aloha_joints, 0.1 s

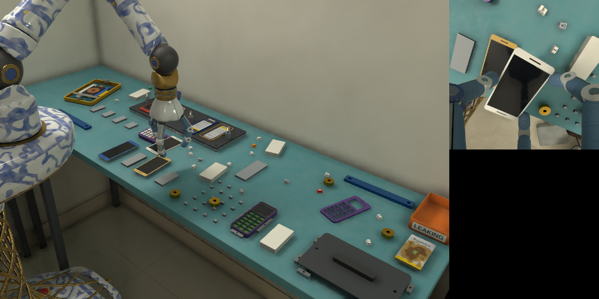R joints -6 47 -57 120 57 47 6, 365 -251 896, 0 0 -100, -6 -100 0, 72, tips 0 -45 147, 38 22 146, -37 22 147. Torso joints 581. Base. Camera -365 -1036 1516, 67 53 -51, 63 -77 2
[-0.098, 0.821, -0.986, 2.087, 0.999, 0.815, 0.113, 0.51, 0.000, -0.045, 0.147, 0.038, 0.022, 0.146, -0.037, 0.022, 0.147, 0.581, 0.000, 0.000, 0.000]

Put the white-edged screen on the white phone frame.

[-0.225, 0.829, -0.989, 2.045, 0.976, 0.843, 0.280, 0.40, 0.000, -0.041, 0.146, 0.037, 0.019, 0.146, -0.036, 0.019, 0.146, 0.581, 0.000, 0.000, 0.000]
